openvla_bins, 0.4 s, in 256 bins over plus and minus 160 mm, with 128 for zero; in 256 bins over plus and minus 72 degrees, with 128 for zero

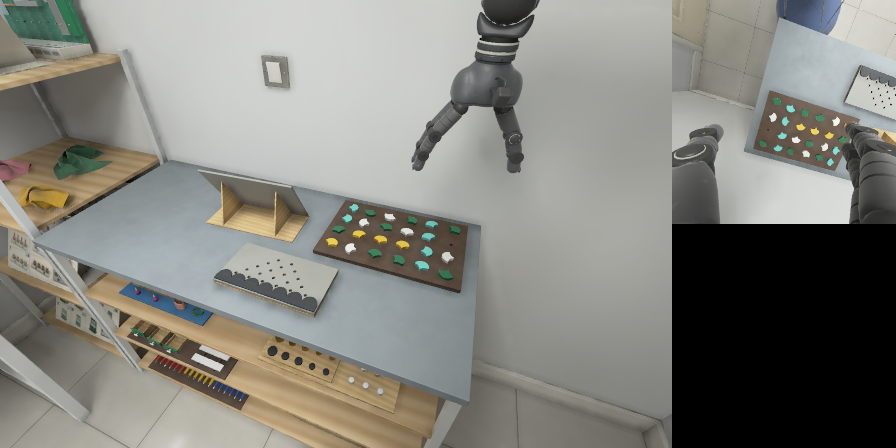R 252 -124 622, 0 78 62, -99 -8 10, 152, tips 0 -92 177, 15 90 178, -15 90 178. Camera 630, -1 -78 -62

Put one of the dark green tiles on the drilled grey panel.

63 118 142 128 119 121 255 128 128 128 128 128 128 128 128 128
